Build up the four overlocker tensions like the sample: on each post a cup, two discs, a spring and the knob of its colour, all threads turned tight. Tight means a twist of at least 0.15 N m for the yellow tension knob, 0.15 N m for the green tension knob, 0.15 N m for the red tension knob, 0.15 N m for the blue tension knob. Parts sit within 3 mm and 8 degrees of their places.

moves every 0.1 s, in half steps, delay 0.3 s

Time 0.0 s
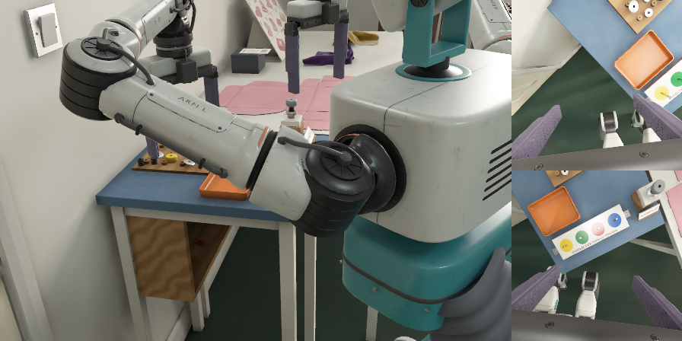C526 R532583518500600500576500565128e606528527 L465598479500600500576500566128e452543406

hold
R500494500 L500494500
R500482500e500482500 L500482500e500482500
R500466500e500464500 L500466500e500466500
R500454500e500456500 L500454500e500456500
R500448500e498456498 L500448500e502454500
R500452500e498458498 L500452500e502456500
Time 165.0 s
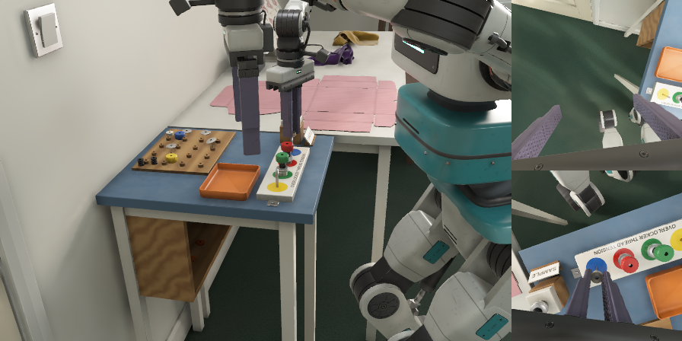C526 R520624548500600500434500425019e546539616 L496578440500600500488500599128e550523389

R500536500
R500538500
R500530500
R500520500e496500498
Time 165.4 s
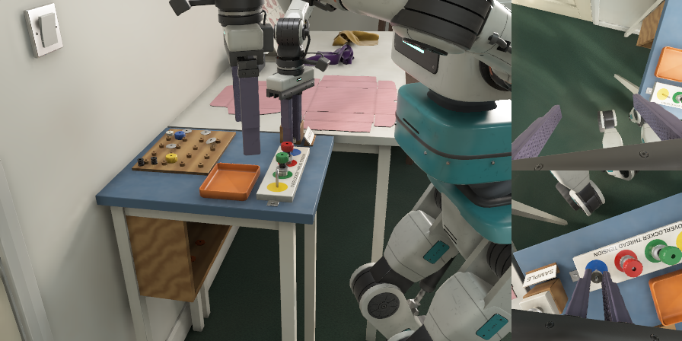C526 R520629548500600500434500425019e545541615 L496578440500600500488500599128e550523389

R500510500
hold
hold
R500500500500500500515
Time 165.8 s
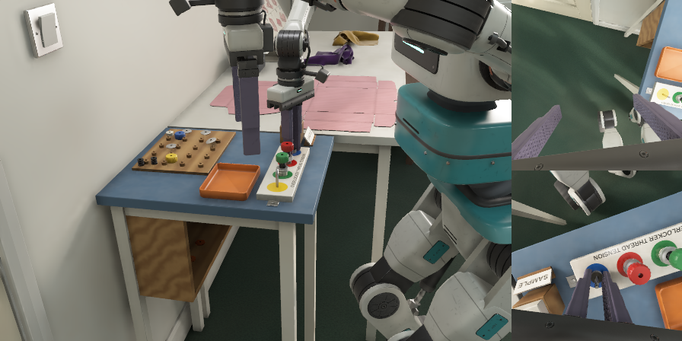C526 R520635548500600500434500425019e544543615 L496578440500600500488500599128e550523389

hold
hold
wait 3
R500492500
R500478500
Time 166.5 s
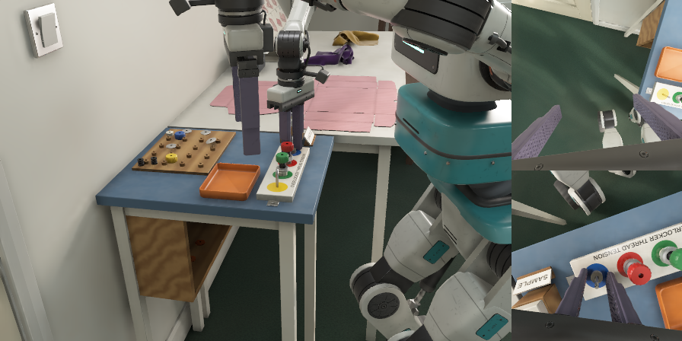C526 R520635548500600500434500425034e543543615 L496578440500600500488500599128e550523389

R500460500
R500442500
R484444512500494500500
R455462533500486500500
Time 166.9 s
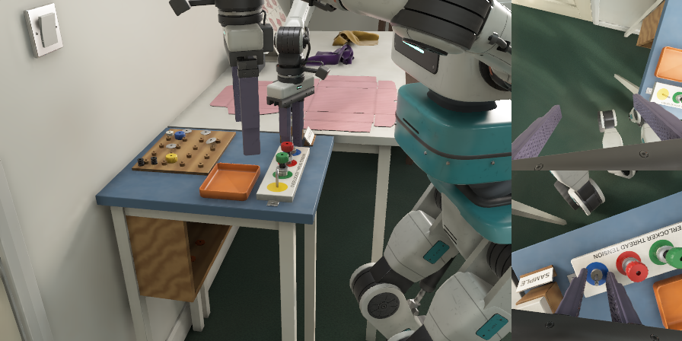C526 R520632548500600500434500425034e544542615 L496578440500600500488500599128e550523389

R433480549500478500500
R425496555500472500500
R423504557502468500500e498498498
R421506557502468500500
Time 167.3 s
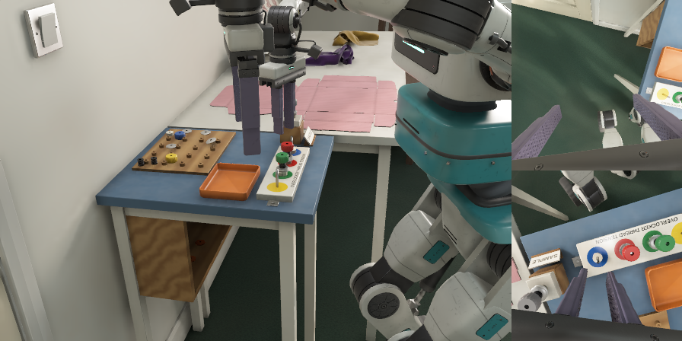C526 R511621554500600500442499419034e549540618 L496578440500600500488500599128e550523389

R419508557500468502500
R421510557500468502500
R421508557500468502500
R421508557502466502500
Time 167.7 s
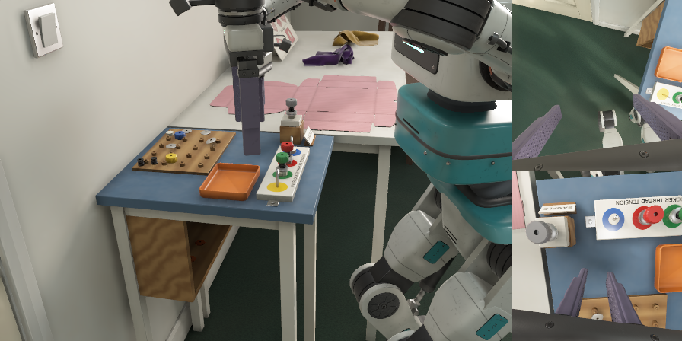C526 R496622565501600500460500408034e548540617 L496578440500600500488500599128e550523389

R421510557502466502500
R421512555500468502500
R429518549500468502500
R441524541502468502500
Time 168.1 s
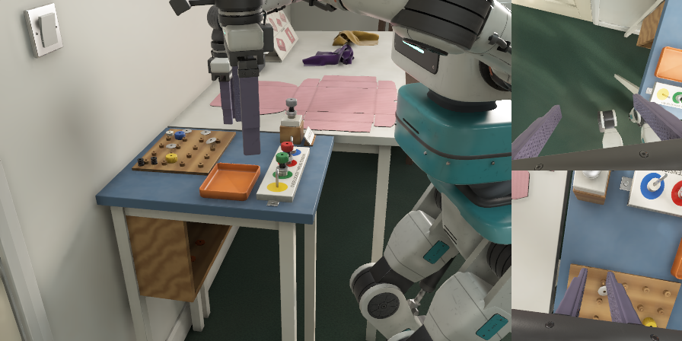C526 R478624578501600500484500401034e543542614 L496578440500600500488500599128e550523389

R456526531502470502500
R474528518502474502500
R488522508500482502500
R496510502500492502500
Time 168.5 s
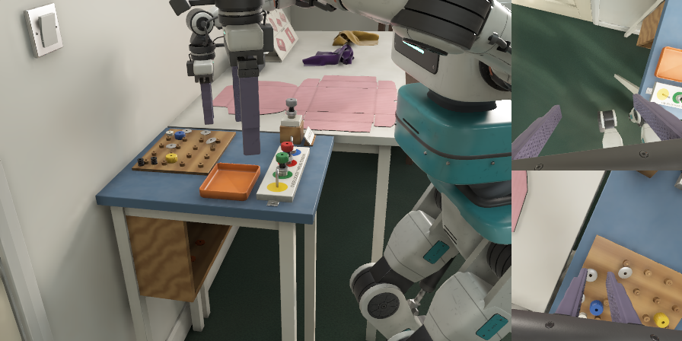C526 R463629589501600500511500401034e534546606 L496578440500600500488500599128e550523389

R498502500
hold
hold
R500510500
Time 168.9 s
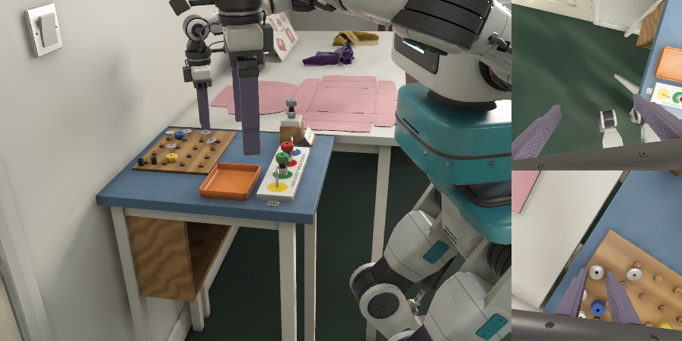C526 R462632590500600500519500402034e533548605 L496578440500600500488500599128e550523389

R500518500
R500522500
R500520500e498498496
R500514500e496498496
R500508500
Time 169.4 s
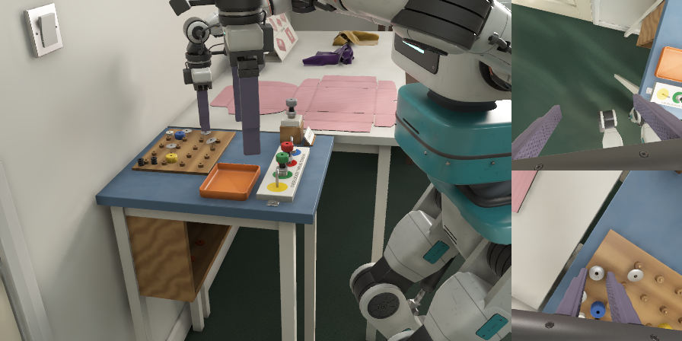C526 R462634590500600500519500402034e533549605 L496578440500600500488500599128e550523389

hold
R500502500
R500500500500500500487
hold
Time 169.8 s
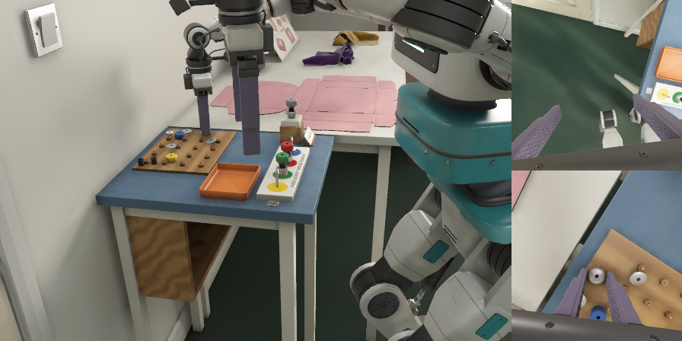C526 R462637590500600500519500402034e532549605 L496578440500600500488500599128e550523389

hold
hold
hold
hold
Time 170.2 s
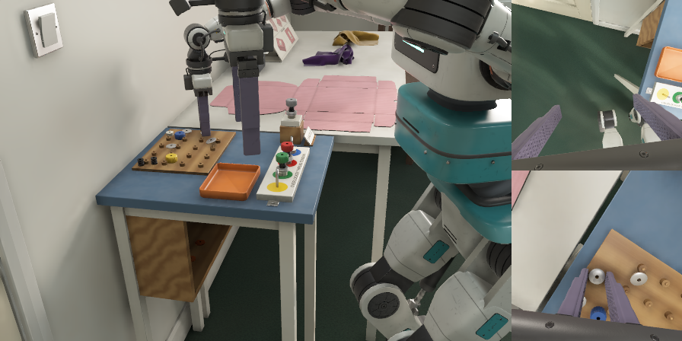C526 R462638590500600500519500402026e532549605 L496578440500600500488500599128e550523389

R500482500500500500494
R502466498500498500500
R518456488500490500500
R536454475500482500500
R555462459500476500500
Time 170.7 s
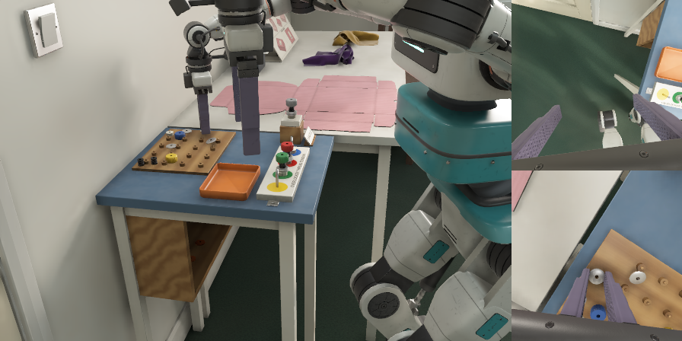C526 R462635590500600500519500402026e532548605 L496578440500600500488500599128e550523389

R571472447500472498500
R581480443500470498500
R583486441500468498500
R583490439498470498500
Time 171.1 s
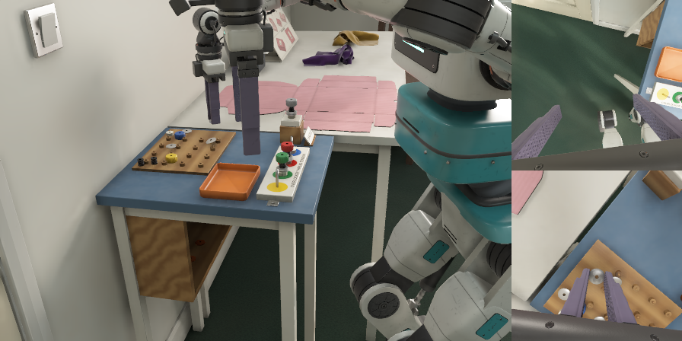C526 R471626583499600500533501406026e538544610 L496578440500600500488500599128e550523389

R583490439498470498500
R583488441500470498500e516494510
R583488441500470498500e510488504
R581490441500470498500
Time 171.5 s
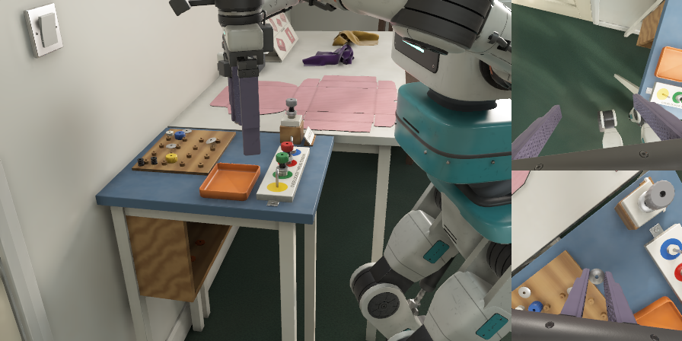C526 R489623570499600500554501416026e546543616 L496578440500600500488500599128e550523389

R579494441500470496500
R571500447498470496500
R561504457498470498500
R542512469500472498500
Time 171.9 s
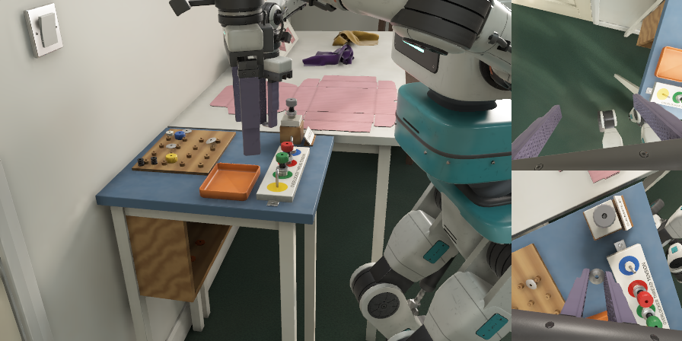C526 R507620557499600501573501431026e549541618 L496578440500600500488500599128e550523389

R524518482500478498500
R512512492498488500500
R504504498
hold
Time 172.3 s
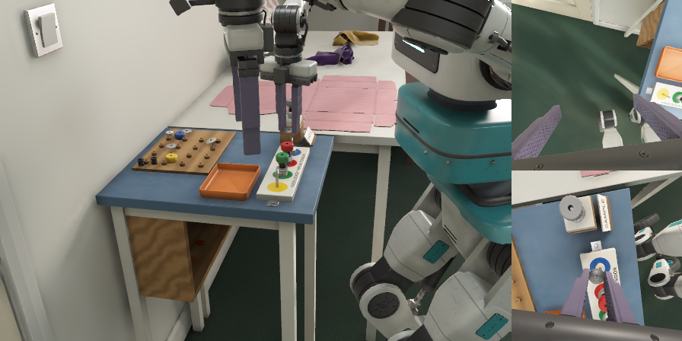C526 R519623548500600501587500450026e546541616 L496578440500600500488500599128e550523389

hold
hold
R500500500
R500502500
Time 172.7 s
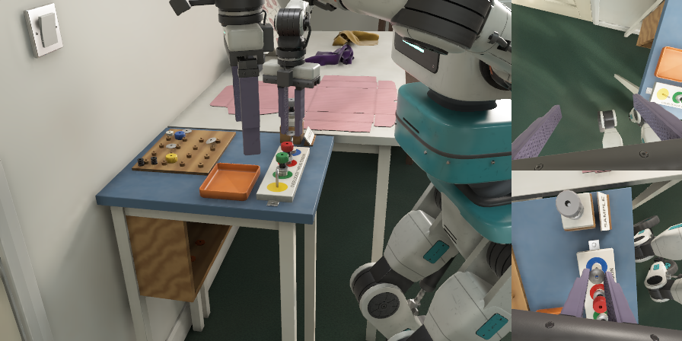C526 R520623548500600500587500451026e547541617 L496578440500600500488500599128e550523389

R500504500
R500508500
R500510500
R500514500
R500520500
R500526500
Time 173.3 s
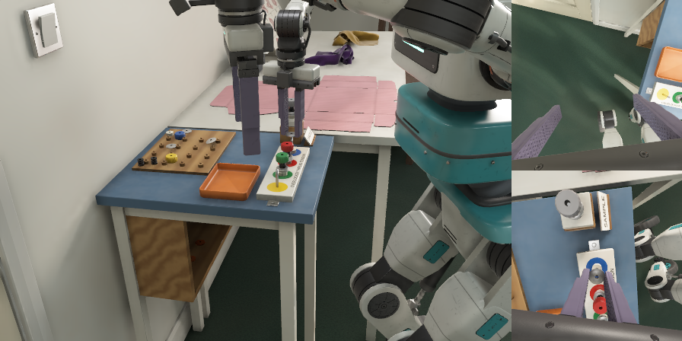C526 R520625548500600500587500451026e546542616 L496578440500600500488500599128e550523389

R500530500e494502496
R500528500
R500520500
R500512500
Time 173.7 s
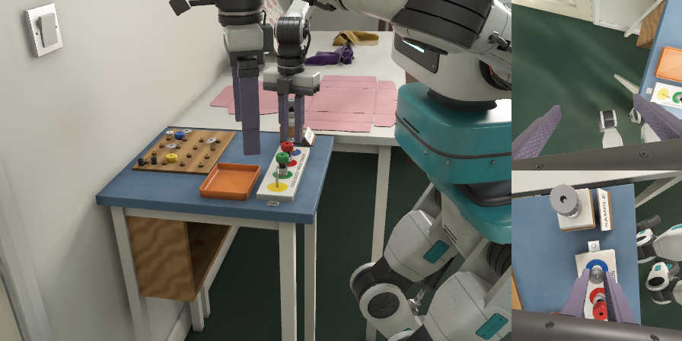C526 R520629548500600500587500451026e546543616 L496578440500600500488500599128e550523389

hold
hold
R500500500500500500510
R500500500500500500508
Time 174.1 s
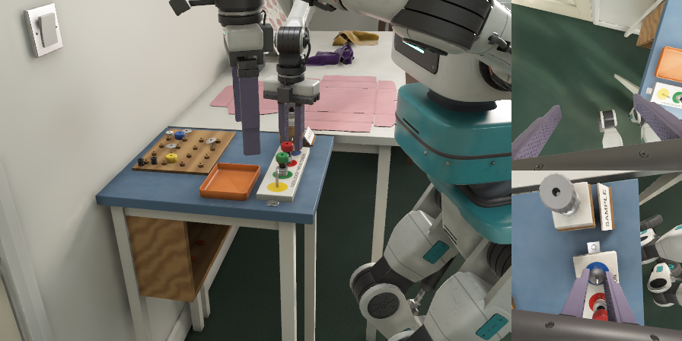C526 R520633548500600500587500451026e544544615 L496578440500600500488500599128e550523389

hold
hold
R500498500
R500488500
R500474500
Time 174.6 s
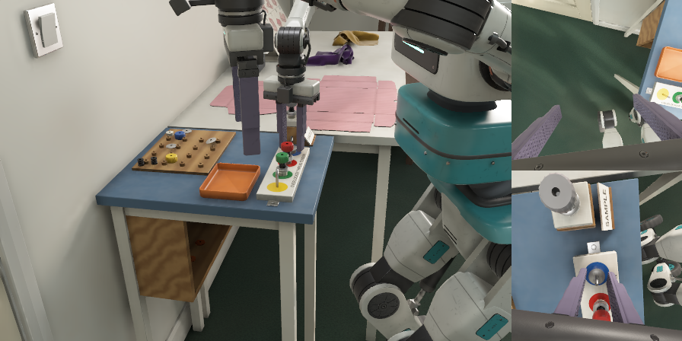C526 R520633548500600500587500451036e544544615 L496578440500600500488500599128e550523389

R500460500
R496450504
R470458520502492498500
R441470537504484498500
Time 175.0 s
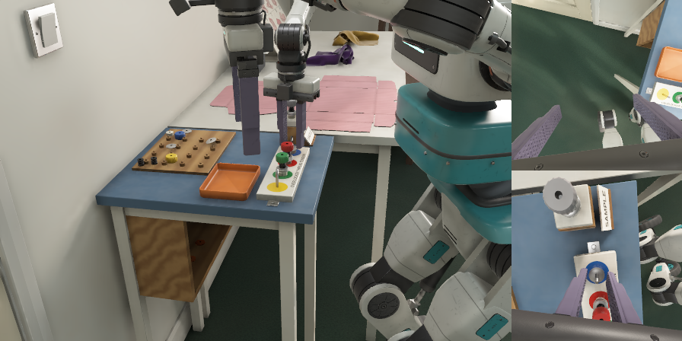C526 R520630548500600500587500451034e545543616 L496578440500600500488500599128e550523389

R425486547506478498500
R417498553506472498500e488494490
R415506555506472498500e482492484
R413506555506472500500
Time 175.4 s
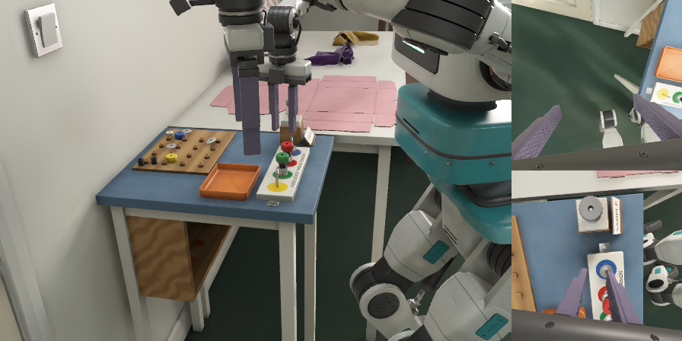C526 R513621552500600501590500457034e547541617 L496578440500600500488500599128e550523389

R413506557508472500500
R413506555508472500500
R415508555508470502500
R415508555506470502500
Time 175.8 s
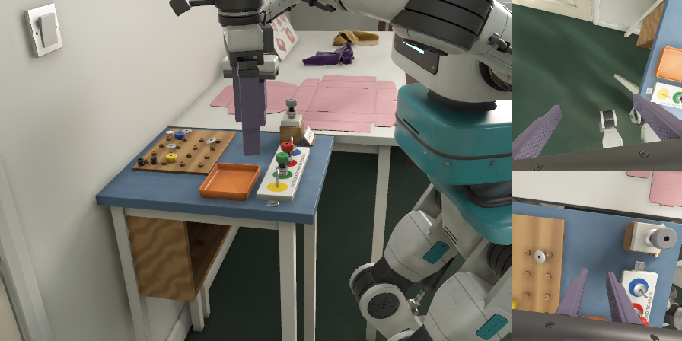C526 R495622564502600505597499476034e544540614 L496578440500600500488500599128e550523389

R413506557506472502500
R413506555508472502500
R413510553508472504500
R415512553508470504500
